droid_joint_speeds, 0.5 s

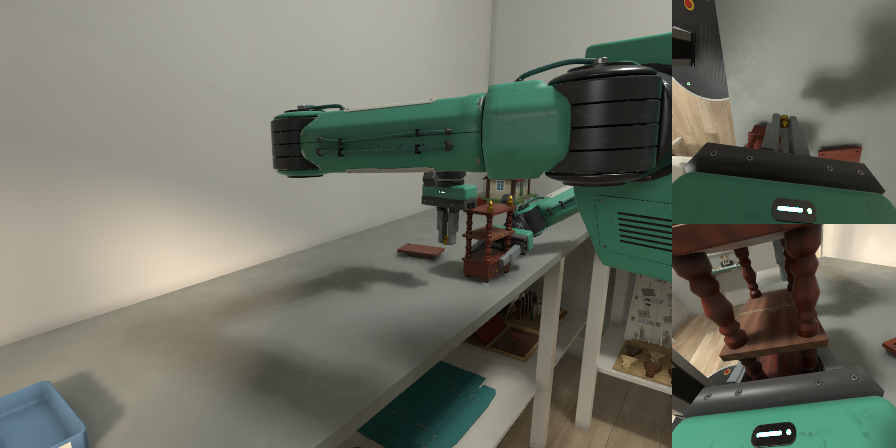R joints 72 51 -107 105 -12 38 -113, 468 -73 45, -17 95 -26, 99 17 0, 72. L joints 87 29 -92 115 86 -88 6, 474 56 112, 0 0 -100, 99 17 0, 13. Torso joints 558. Base. Camera -189 743 371, 83 -50 -23, -52 -85 -3

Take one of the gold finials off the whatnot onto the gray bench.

[0.00, 0.00, 0.00, 0.00, 0.00, 0.00, 0.00, 0.44, -0.24, -0.02, -0.18, -0.09, -0.31, 0.19, -0.02, 1.00, 0.001, 0.000, 0.000, 0.000]
